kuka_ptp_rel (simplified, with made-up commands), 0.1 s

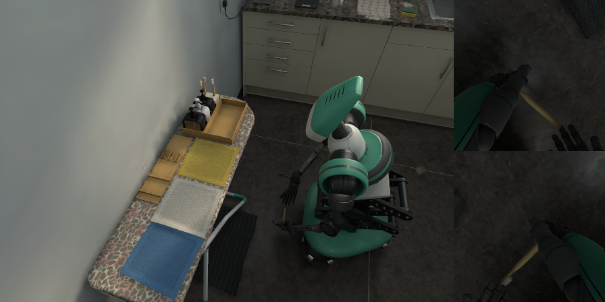R joints 31 22 -57 53 -88 21 -116, 346 -55 150, 4 94 -33, 14 -33 -93, 30, tips 56 104 74, 27 144 97, 4 154 101, -18 145 97, -40 123 85. L joints 21 10 -27 52 70 -33 58, 339 34 152, 5 -95 -30, -14 -30 94, 29, tips 55 -104 75, 26 -140 101, 4 -155 100, -18 -145 97, -40 -123 85. Torso joints 5. Base. Camera 393 992 1903, 20 -61 -76, -96 -26 -5

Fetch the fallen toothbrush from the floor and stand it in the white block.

R: PTP_REL {A1 0.04, A2 -0.12, A3 0.07, A4 -0.22, A5 0.13, A6 0.10, A7 -0.20}
R: GRIP(26.7)
L: PTP_REL {A1 0.09, A2 -0.05, A3 -0.01, A4 -0.17, A5 0.02, A6 -0.02, A7 -0.02}
L: GRIP(25.1)
SET_base({forward -21.4, left -1.8, turn_left -0.57})
